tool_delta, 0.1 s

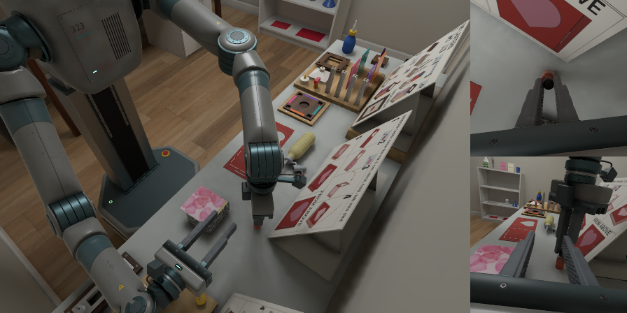R -46 654 316, 59 9 80, 81 0 -59, 48. L 47 723 364, 0 100 1, 3 1 -100, 18. Base. Camera 778, -2 78 63, 100 2 0

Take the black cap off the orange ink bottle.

R500500500 L500500473499500505495 B500500500
